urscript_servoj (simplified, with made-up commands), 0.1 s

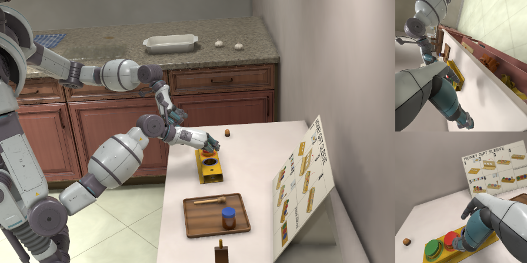R joints 18 20 -15 117 1 -66 84, 690 -167 959, 49 51 -71, 72 -69 1, 39, tips 21 17 153, 22 99 155, 9 54 92. L joints 42 43 -45 108 69 -52 -80, 661 98 939, 66 -12 -74, 27 96 8, 74, tips 21 6 153, 22 -122 154, 9 -54 93. Torso joints 556. Camera 331 -1685 1815, 19 87 -45, 97 -25 -7
right: servoj([0.3090, 0.3562, -0.2649, 2.0404, 0.0215, -1.1564, 1.4623])
right: rq_move(172)
right: set_thumb([0.021, 0.017, 0.153])
right: set_index([0.022, 0.099, 0.155])
right: set_middle([0.009, 0.054, 0.092])
left: servoj([0.7401, 0.7571, -0.7832, 1.8916, 1.2011, -0.9085, -1.3994])
left: rq_move(96)
left: set_thumb([0.021, 0.006, 0.153])
left: set_index([0.022, -0.122, 0.154])
left: set_middle([0.009, -0.054, 0.093])
set_torso([0.556])

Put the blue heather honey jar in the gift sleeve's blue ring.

right: servoj([0.2623, 0.4029, -0.1855, 2.0639, 0.0363, -1.1578, 1.4886])
right: rq_move(171)
